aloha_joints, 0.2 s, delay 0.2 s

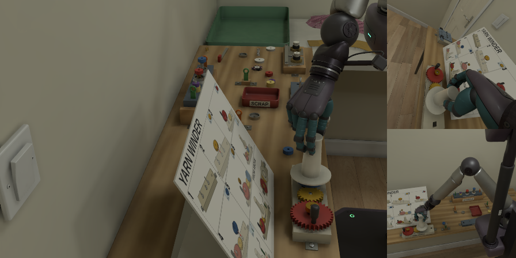R joints -64 45 -2 97 40 0 -37, 319 517 135, -1 1 -100, 50 86 0, 28, tips 16 25 124, 24 69 125, 6 68 125, -10 43 56, -22 42 51. Torso joints 810. Base. Camera 407 1445 673, 15 -86 -48, -99 -15 -3
[-1.109, 0.792, -0.033, 1.700, 0.696, 0.001, -0.641, 0.29, 0.016, 0.025, 0.124, 0.024, 0.069, 0.125, 0.006, 0.068, 0.125, -0.010, 0.043, 0.056, -0.022, 0.042, 0.051, 0.810, 0.000, 0.000, 0.000]

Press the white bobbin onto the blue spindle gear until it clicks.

[-1.079, 0.818, 0.005, 1.698, 0.684, -0.031, -0.647, 0.14, 0.021, 0.065, 0.106, 0.021, 0.046, 0.117, 0.005, 0.049, 0.117, -0.010, 0.043, 0.056, -0.021, 0.042, 0.052, 0.810, 0.000, 0.000, 0.000]
